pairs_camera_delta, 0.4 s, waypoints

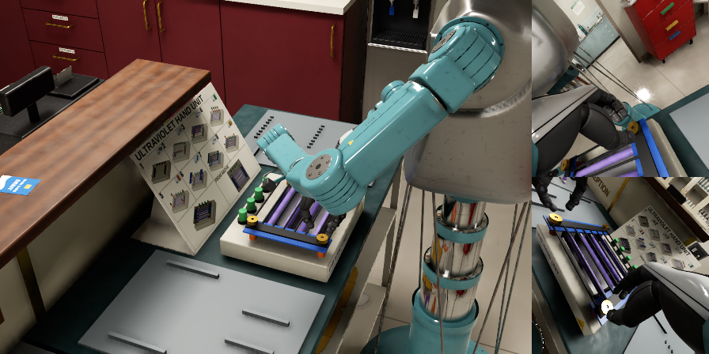R 225 -18 1671, 3 83 56, -100 2 2, 30, tips 14 24 124, 24 69 125, 7 69 125. L 125 109 1479, 1 83 56, -98 -11 17, 28, tips 17 -25 124, 24 -68 125, 6 -69 125. Base. Camera 1070, -2 -83 -56

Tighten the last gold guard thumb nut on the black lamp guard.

R: position x=-56 y=-50 z=-5 rotation rx=-0.4 ry=-25.6 rz=-17.2 grip=-1 thumb thumb_x=+2 thumb_y=+0 thumb_z=+0 index index_x=+0 index_y=+0 index_z=+0 middle middle_x=+0 middle_y=+0 middle_z=+0 | L: position x=-33 y=-30 z=-3 rotation rx=-0.8 ry=-31.3 rz=-21.6 grip=+2 thumb thumb_x=-2 thumb_y=+1 thumb_z=+0 index index_x=-1 index_y=-1 index_z=+0 middle middle_x=+0 middle_y=-1 middle_z=+0
